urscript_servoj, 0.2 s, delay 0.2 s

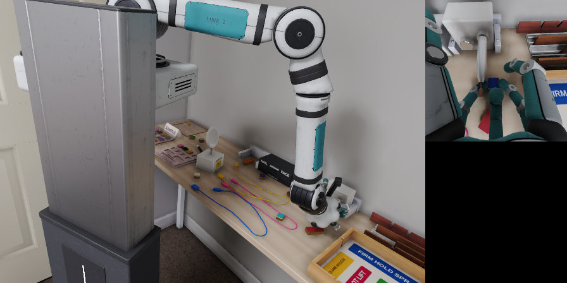R joints 73 84 86 -56 -43 154, 364 -525 39, 68 -32 -65, -73 -31 -61, 88, tips 0 -124 124, 35 -12 147, 8 9 147, 12 -17 93, -23 -8 147. Torso joints 930. Base. Camera -509 -475 625, 83 38 -42, 45 -89 9
servoj([1.2828, 1.4625, 1.5091, -0.9720, -0.7541, 2.6955])
rq_move(113)
set_thumb([0.000, -0.124, 0.124])
set_index([0.035, -0.012, 0.147])
set_middle([0.008, 0.009, 0.147])
set_ring([0.012, -0.017, 0.093])
set_little([-0.023, -0.008, 0.147])
set_torso([0.930])
set_base([0.000, 0.000, 0.0000])

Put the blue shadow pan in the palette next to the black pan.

servoj([1.3584, 1.3767, 1.6541, -1.0044, -0.7952, 2.6351])
rq_move(117)
set_thumb([0.000, -0.123, 0.124])
set_index([0.034, -0.011, 0.147])
set_middle([0.004, 0.006, 0.145])
set_ring([0.012, -0.017, 0.094])
set_little([-0.019, -0.006, 0.146])
